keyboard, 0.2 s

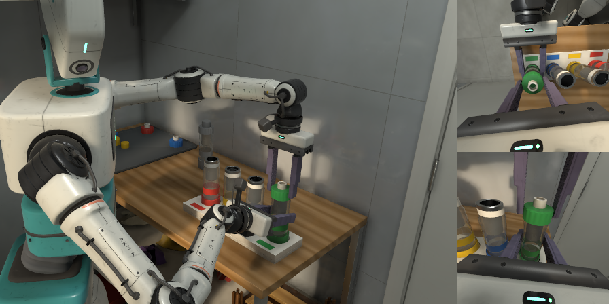R 167 600 1023, 67 30 68, 71 -1 -70, 50. L 158 521 1015, 0 100 0, -76 0 65, 55. Camera 1547, 1 38 92, 100 -4 0

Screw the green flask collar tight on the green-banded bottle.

R> x13 L> s1 e23 x12
